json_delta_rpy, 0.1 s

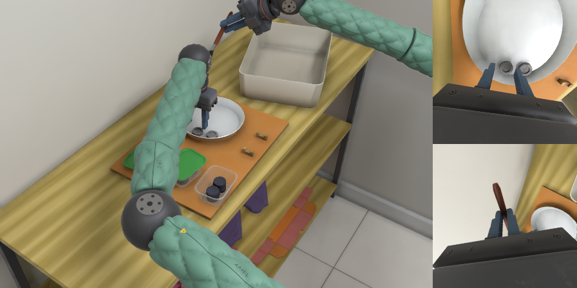R 1033 -225 260, 70 48 -53, -34 -43 -84, 11. L 946 -39 54, 0 0 -100, -93 -38 0, 42. Camera 72 632 972, 56 -48 -67, -65 -76 0

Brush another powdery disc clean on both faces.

{"right": {"position": {"x": -0.3, "y": 0.2, "z": 0.3}, "grip": 0.00}, "left": {"position": {"x": -0.6, "y": -0.9, "z": -9.7}, "rotation": {"roll": 0.0, "pitch": 0.0, "yaw": 1.5}}}
